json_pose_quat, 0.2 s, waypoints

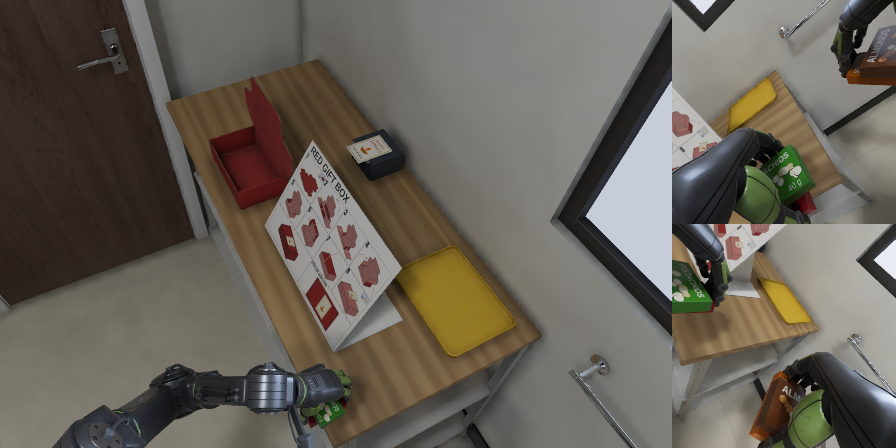R 425 -103 111, 3 1 -100, 95 30 3, 81, tips 15 -2 125, 21 95 127, 4 93 125, -12 94 122, -27 92 108. L 411 104 108, 0 0 -100, -98 21 1, 80, tips 16 0 125, 21 -95 126, 3 -96 125, -13 -96 121, -28 -93 108. Base. Camera 161 -163 1188, 43 44 -79, 74 -67 3
{"right": {"position": [0.425, -0.103, 0.111], "rotation": [0.010, 0.593, 0.805, 0.013], "gripper": 0.081, "thumb": [0.015, -0.002, 0.125], "index": [0.021, 0.095, 0.127], "middle": [0.004, 0.093, 0.125], "ring": [-0.012, 0.094, 0.122], "little": [-0.027, 0.092, 0.108]}, "left": {"position": [0.411, 0.104, 0.108], "rotation": [0.001, 0.628, -0.778, -0.002], "gripper": 0.080, "thumb": [0.016, 0.000, 0.125], "index": [0.021, -0.095, 0.126], "middle": [0.003, -0.096, 0.125], "ring": [-0.013, -0.096, 0.121], "little": [-0.028, -0.093, 0.108]}, "base": [0.000, 0.000, 0.000]}

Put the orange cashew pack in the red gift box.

{"right": {"position": [0.426, -0.103, 0.111], "rotation": [0.010, 0.594, 0.805, 0.013], "gripper": 0.066, "thumb": [0.014, 0.009, 0.126], "index": [0.021, 0.093, 0.127], "middle": [0.004, 0.087, 0.125], "ring": [-0.012, 0.090, 0.122], "little": [-0.027, 0.094, 0.108]}, "left": {"position": [0.412, 0.105, 0.108], "rotation": [0.002, 0.628, -0.778, -0.003], "gripper": 0.066, "thumb": [0.015, -0.011, 0.126], "index": [0.021, -0.091, 0.126], "middle": [0.003, -0.094, 0.125], "ring": [-0.013, -0.093, 0.122]}, "base": [0.004, 0.026, -0.007]}
